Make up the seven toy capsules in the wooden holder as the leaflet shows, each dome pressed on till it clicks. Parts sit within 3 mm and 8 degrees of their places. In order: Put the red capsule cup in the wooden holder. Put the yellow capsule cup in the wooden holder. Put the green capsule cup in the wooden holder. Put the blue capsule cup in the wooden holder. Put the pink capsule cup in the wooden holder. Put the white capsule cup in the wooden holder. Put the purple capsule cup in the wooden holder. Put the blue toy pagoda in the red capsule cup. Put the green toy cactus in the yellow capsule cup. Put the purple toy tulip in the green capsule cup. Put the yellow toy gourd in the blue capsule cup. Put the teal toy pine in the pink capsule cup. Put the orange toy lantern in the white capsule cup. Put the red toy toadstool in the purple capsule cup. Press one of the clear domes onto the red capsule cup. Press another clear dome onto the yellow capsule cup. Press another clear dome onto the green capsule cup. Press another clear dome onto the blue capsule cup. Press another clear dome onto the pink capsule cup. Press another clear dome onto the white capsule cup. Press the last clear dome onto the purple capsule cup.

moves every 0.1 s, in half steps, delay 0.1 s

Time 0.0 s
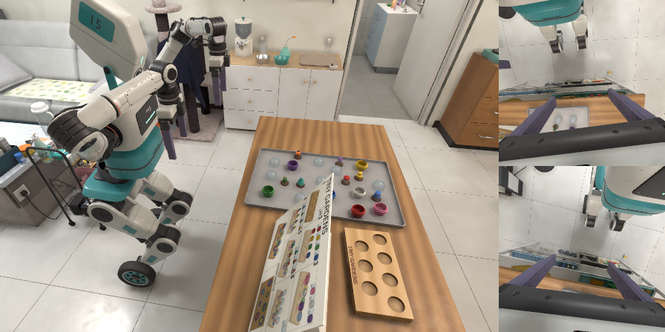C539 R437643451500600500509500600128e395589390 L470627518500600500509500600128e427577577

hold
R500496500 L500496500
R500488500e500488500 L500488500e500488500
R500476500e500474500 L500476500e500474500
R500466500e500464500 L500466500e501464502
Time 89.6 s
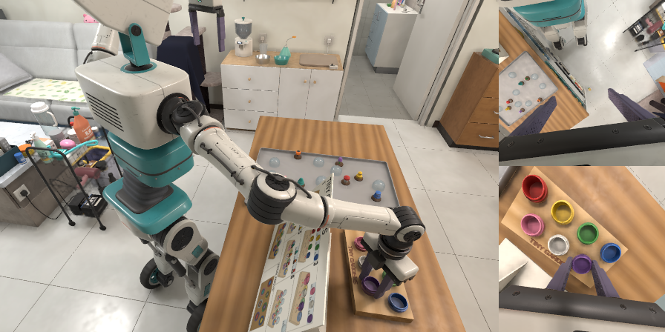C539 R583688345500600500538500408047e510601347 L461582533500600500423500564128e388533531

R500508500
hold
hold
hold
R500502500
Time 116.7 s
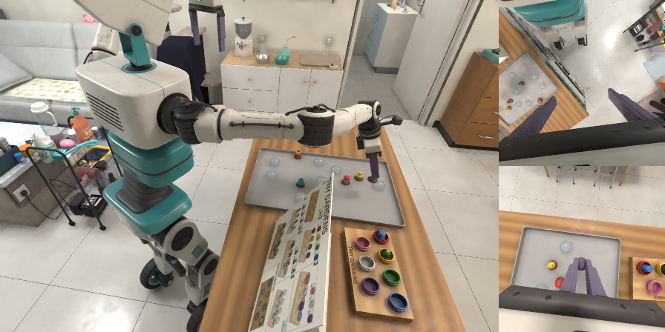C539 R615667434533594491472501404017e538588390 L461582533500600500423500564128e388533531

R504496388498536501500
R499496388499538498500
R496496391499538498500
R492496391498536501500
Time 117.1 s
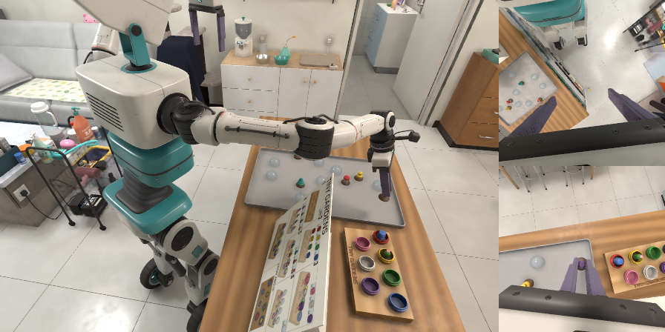C539 R615666409529594482446501416017e535590379 L461582533500600500423500564128e388533531

R488498389498536501500
R483498389500538500500
R478496393500538500500
R474496393498536501500
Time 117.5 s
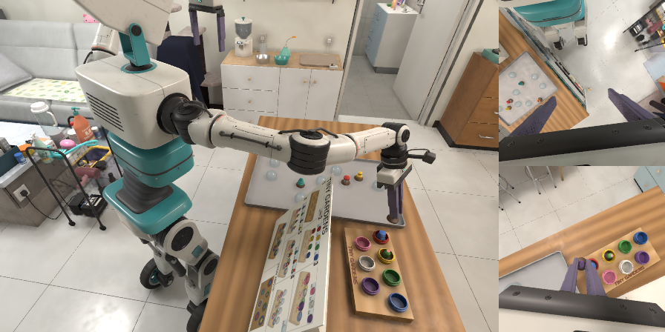C539 R612666385523594475425501434017e530592368 L461582533500600500423500564128e388533531

R471496393498536501500
R468496395500536500500
R464498397500534500500
R464508407498532501500
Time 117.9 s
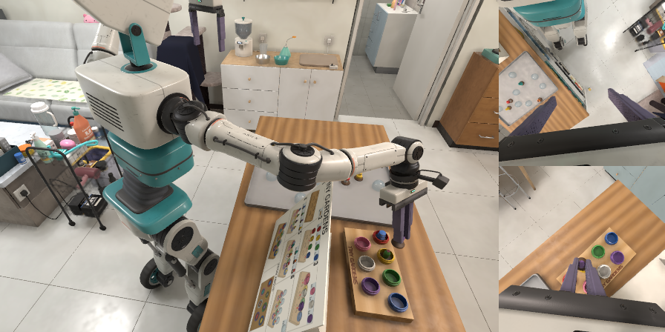C539 R605665362515594470410501457017e523594359 L461582533500600500423500564128e388533531

R467518419498528501500
R479526449497516499500
R490532478499506498500
R497522495500502500500
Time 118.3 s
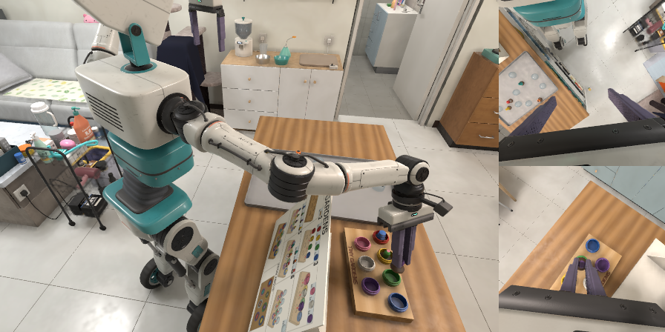C539 R600670350511594467405500470017e520595355 L461582533500600500423500564128e388533531

hold
hold
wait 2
R501512502
R501522502
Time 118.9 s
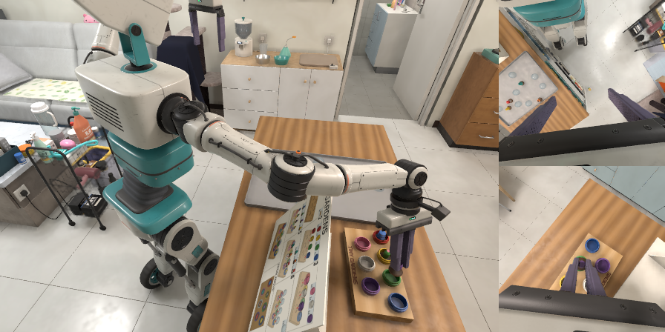C539 R600671350510594468405500470017e521595356 L461582533500600500423500564128e388533531

R503528501
R500528500
R500526500
R500522500
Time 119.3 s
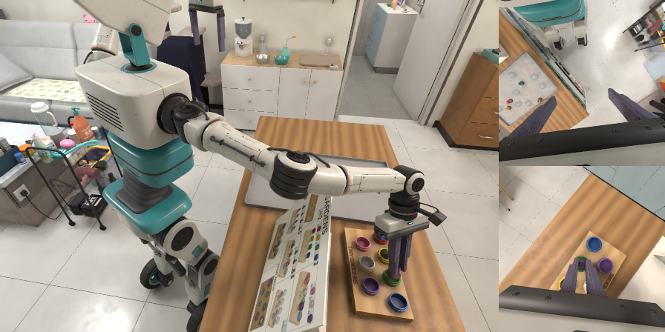C539 R600678350510594467405500470017e522595357 L461582533500600500423500564128e388533531

R500518500
R500516500
R500516500
R500514500
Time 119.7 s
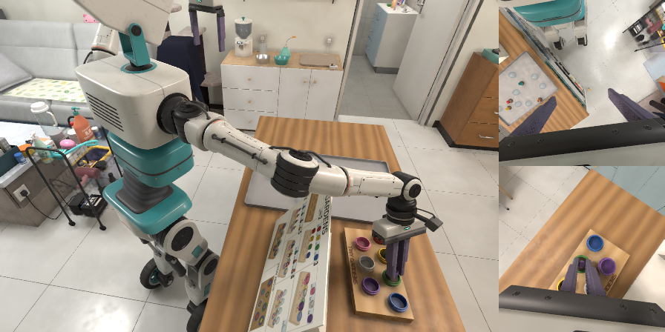C539 R600682350510594468405500470017e523595358 L461582533500600500423500564128e388533531

hold
hold
R500500500500500500514
hold
hold
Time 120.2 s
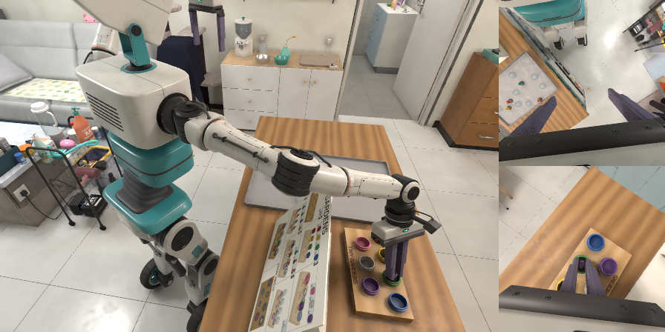C539 R600683350510594468405500470017e523595359 L461582533500600500423500564128e388533531

hold
hold
hold
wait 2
R500482500
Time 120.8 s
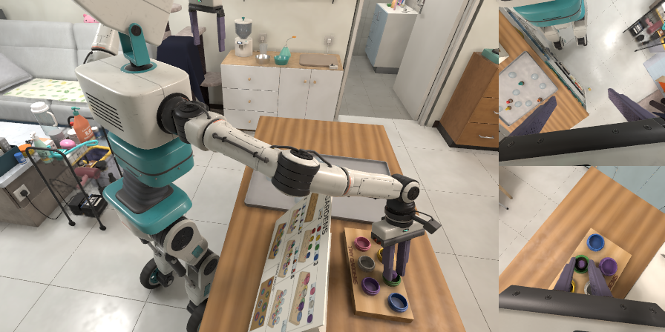C539 R600683350510594468405500470031e523595359 L461582533500600500423500564128e388533531

R500464504500500500507
R502446522500494500500
R506438546500484500500
R511458576500474500500
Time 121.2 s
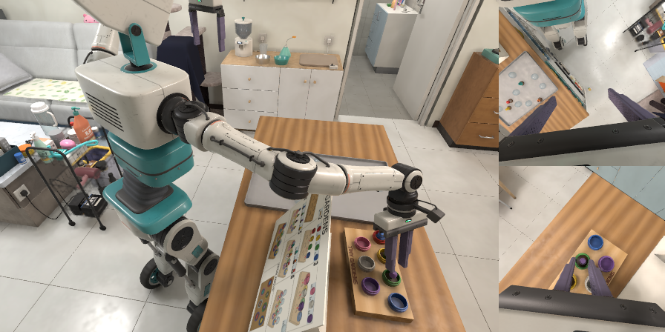C539 R601672355513594469407501464038e521595356 L461582533500600500423500564128e388533531

R515486597498468501500
R517502611498466501500
R516506613500464500500
R516506613500464500500
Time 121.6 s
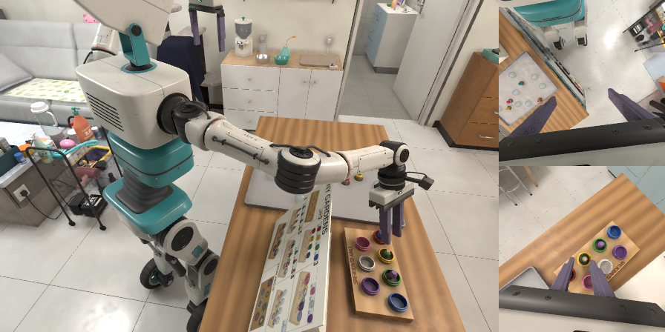C539 R604671378520594472419500442038e525594361 L461582534500600500423500564128e388533531

R515504612500464500500
R515506612501464502500
R515506612503464501500e528490551 Le500500500
R515506612502464499500
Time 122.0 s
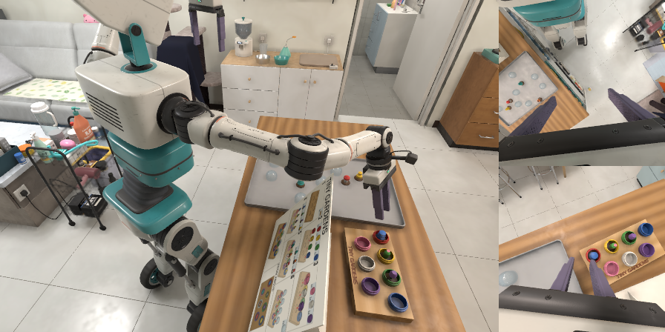C539 R607672403526594478437499422038e532593372 L461582533500600500423500564128e388533531

R516502613502464499500
R515506612500464500500
R515506612500464500500
R513504613502464499500
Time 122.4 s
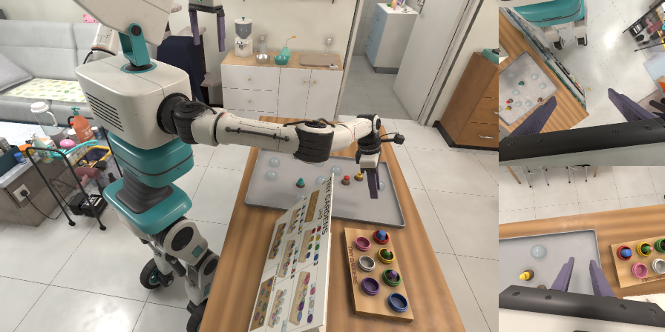C539 R610673427531594486461499408038e537592385 L461582533500600500423500564128e388533531

R513504613502464499500
R513504613500466500500
R515506612500466500500e513504582
R512514604502466499500e508504578
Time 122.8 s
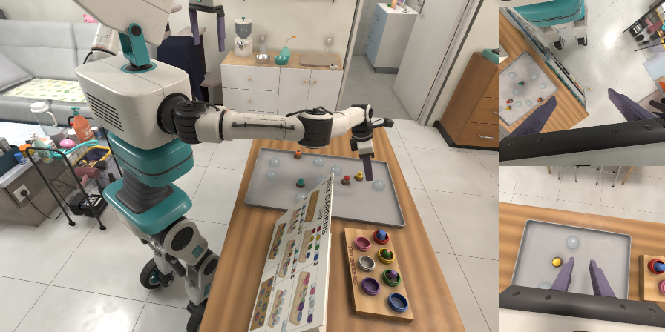C539 R613674452534594495487499401038e540593403 L461582533500600500423500564128e388533531

R510522589502470499500e501516571
R507530555502482499500
R504534524502492499500
R503522505
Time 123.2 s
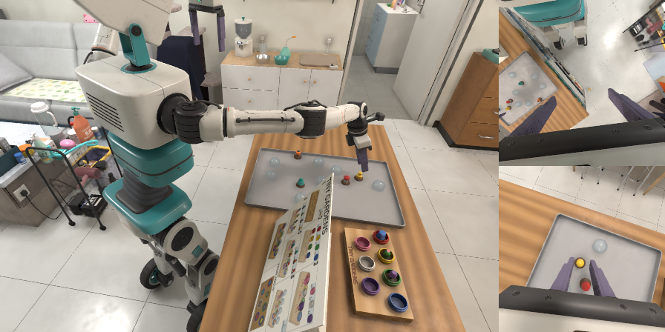C539 R615680465534594500502500400038e540597414 L461582534500600500423500564128e388533531

R501508502
R500500500
hold
hold
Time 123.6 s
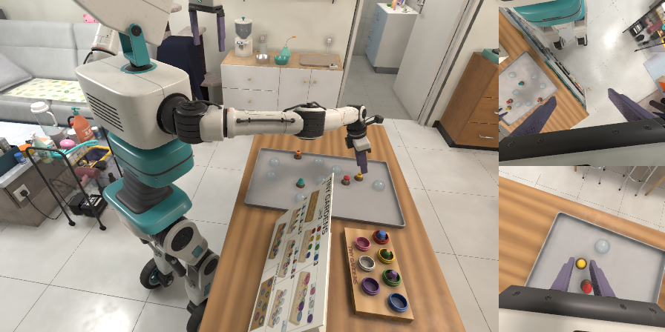C539 R615681466534594501502500400038e540597414 L461582533500600500423500564128e388533531

hold
R500508500
R497518499
R497528499
R500530500
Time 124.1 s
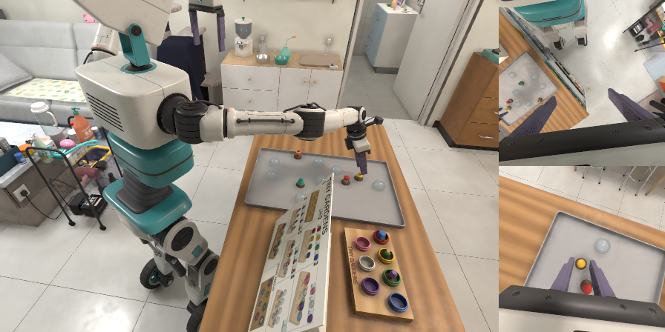C539 R614684466534594501502500400038e540599415 L461582533500600500423500564128e388533531

R500522500
R500512500
R502504499
R500502500
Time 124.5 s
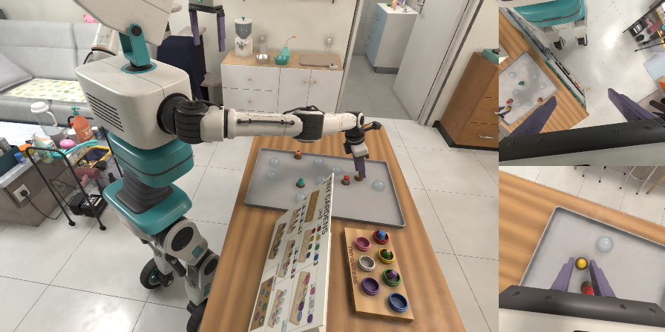C539 R615688465534594501502500400038e540601416 L461582533500600500423500564128e388533531

hold
R500500500500500500469
hold
hold
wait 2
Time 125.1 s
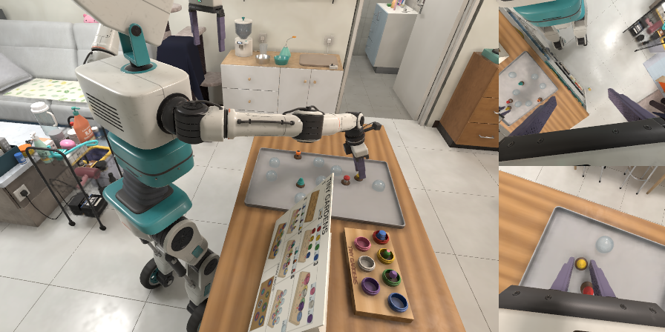C539 R615688465534594501502500400022e540601416 L461582533500600500423500564128e388533531

hold
hold
hold
R500482500
R499462498
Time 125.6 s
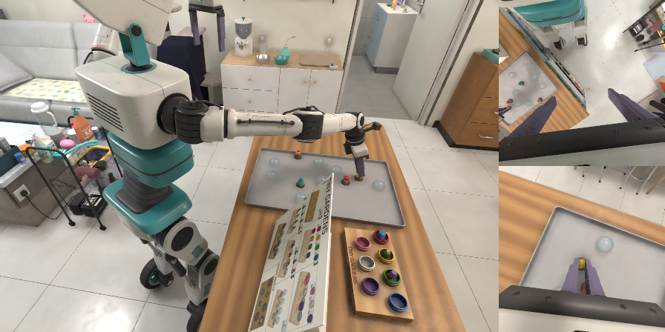C539 R615687466534594501502500400014e540600415 L461582533500600500423500564128e388533531

R500436496500502500500
R499420487498504501500
R494426454498514501500
R488448419500524500500
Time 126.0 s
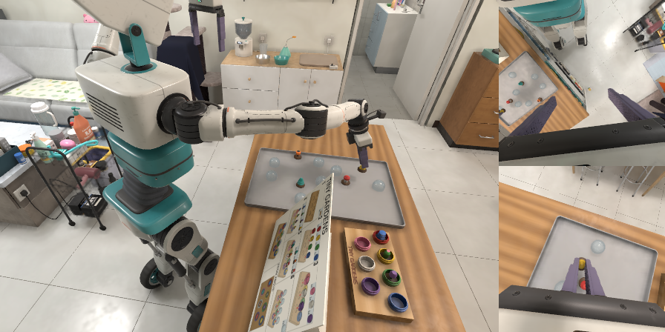C539 R614672461535594499497500400014e540593408 L461582534500600500423500564128e388533531

R489474398501530502500
R488490389499534503500
R485496388498534501500
R485496388500534500500
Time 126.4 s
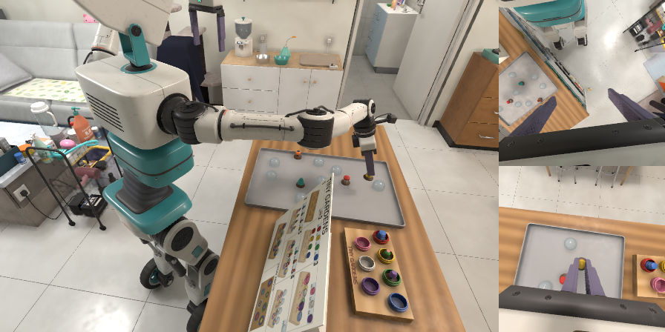C539 R611668438533594491473500404014e538590389 L461582533500600500423500564128e388533531

R487498387500534500500
R487498387498534501500
R485496388498534501500
R483496389498534501500
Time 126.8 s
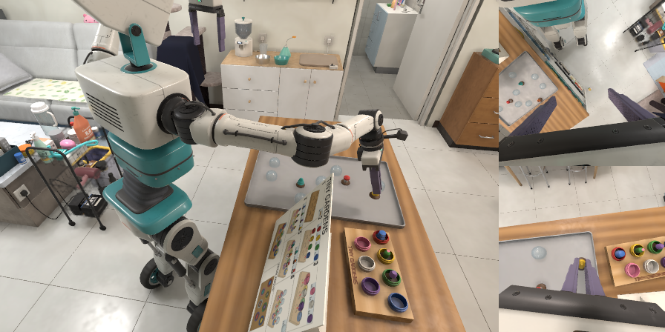C539 R608667413530594483449500414014e533592374 L461582533500600500423500564128e388533531

R485496388500534500500
R485496388500534500500
R485496388498534501500
R485498388498532501500
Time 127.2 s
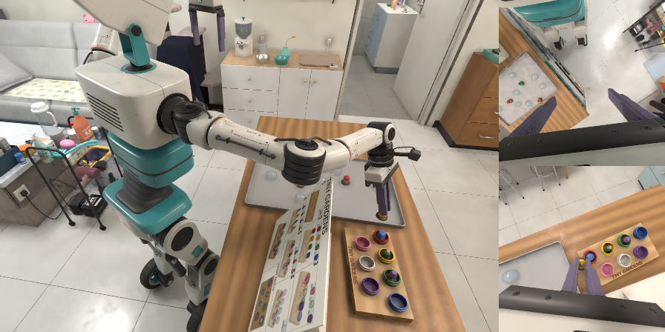C539 R605666388524594476429500430014e526593363 L461582533500600500423500564128e388533531

R483498389500532500500
R484496391500534500500
R486496390498534501500
R483496389498534501500e479512478 Le501500502
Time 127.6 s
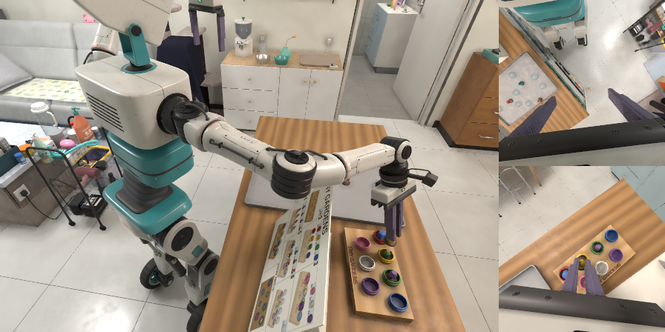C539 R602665364517594471413500450014e521595356 L461582533500600500423500564128e388533531

R483496389500534500500
R485498393500532500500
R484506398497530499500
R487516413497526499500
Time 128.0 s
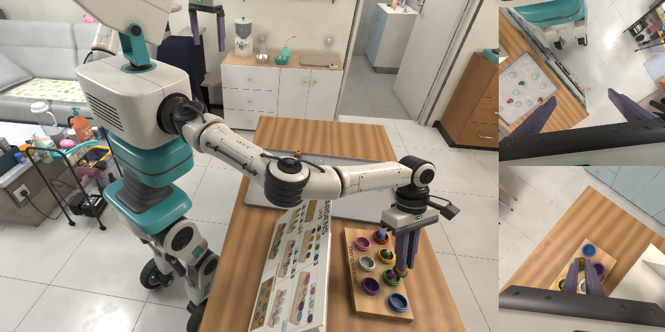C539 R598665340509594468404500473014e518596353 L461582533500600500423500564128e388533531

R493526445497518499500
R499530477
R500520493
R499508498
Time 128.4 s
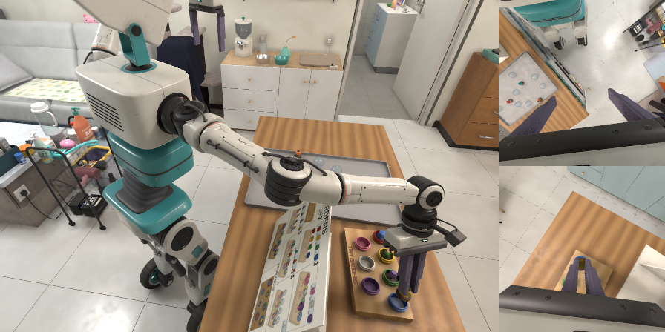C539 R597671332507594466402500480014e518596353 L461582534500600500423500564128e388533531

hold
hold
hold
R501510502
R500522500
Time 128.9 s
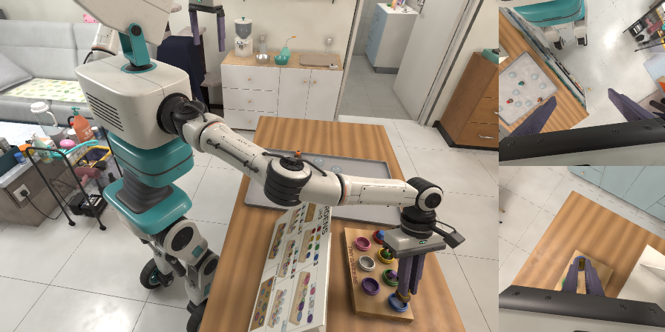C539 R597671332507594466402500480014e518596353 L461582533500600500423500564128e388533531

R500528500
R500528500
R501524502502500499500
R500522500
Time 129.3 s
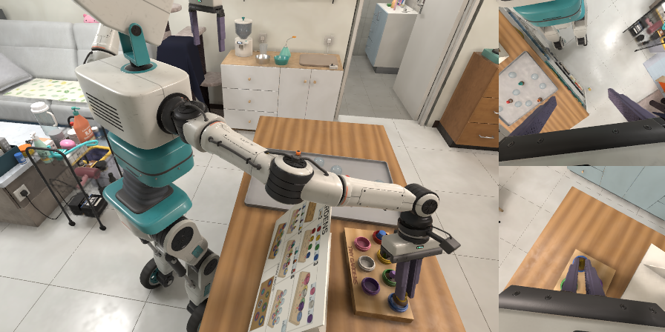C539 R597677332507594466402500480014e520596355 L461582533500600500423500564128e388533531

R500520500
R501518502
R500514500
R500512500
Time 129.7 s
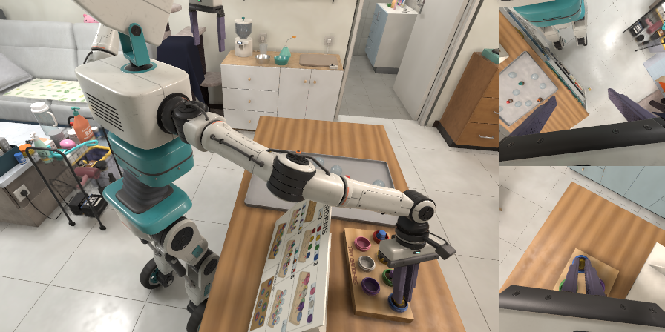C539 R597682333507594467402500481014e521596356 L461582533500600500423500564128e388533531

hold
hold
hold
R502500499500500500513
hold
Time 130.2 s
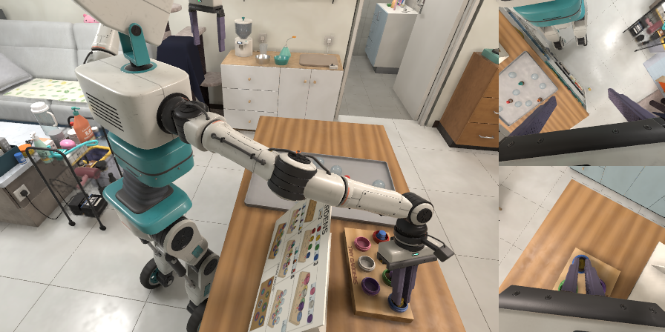C539 R597683333507594467402500481014e521596356 L461582533500600500423500564128e388533531

R500500500
hold
hold
hold
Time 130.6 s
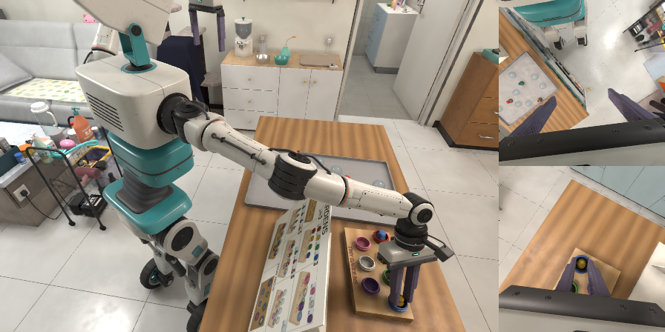C539 R597683333507594467402500480027e521596356 L461582533500600500423500564128e388533531

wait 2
R500484500
R502464503500500500511
R510448522503496501500
R518442546504490502500
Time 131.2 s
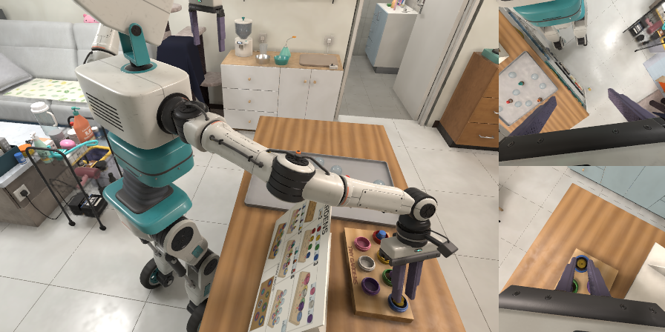C539 R598676335507594468402500479033e520596355 L461582533500600500423500564128e388533531

R530458571504484502500
R538482595507478503500
R538498606509474503500
R532504608509474503500
